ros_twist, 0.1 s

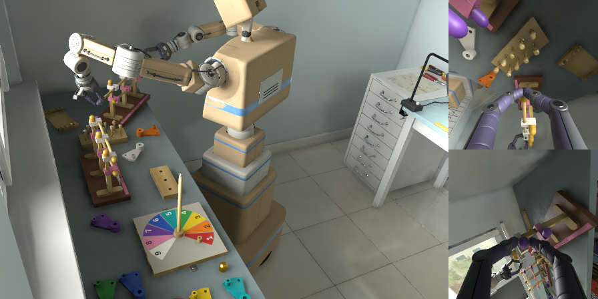R 560 59 184, 38 84 -38, -47 -17 -86, 15, tips 0 -15 146, 0 16 146. L 422 473 188, 13 -39 -91, 94 33 0, 0, tips 0 7 146, 0 -6 147. Base. Camera -777 1424 1051, 42 -70 -58, -82 -57 9

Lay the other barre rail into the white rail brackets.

right_twist: {linear: {x: 0.000, y: 0.000, z: 0.000}, angular: {x: 0.00, y: 0.00, z: 0.00}}
right_gripper: {position: 0.001}
right_thumb: {thumb_x: 0.000, thumb_y: -0.011, thumb_z: 0.001}
right_index: {index_x: 0.000, index_y: 0.014, index_z: 0.001}
left_twist: {linear: {x: 0.044, y: -0.126, z: -0.002}, angular: {x: 0.00, y: 0.00, z: 0.00}}
left_gripper: {position: 0.000}
left_thumb: {thumb_x: 0.000, thumb_y: 0.000, thumb_z: 0.000}
left_index: {index_x: 0.000, index_y: 0.000, index_z: 0.000}
cmd_vel: {linear: {x: 0.000, y: 0.000}, angular: {z: 0.00}}
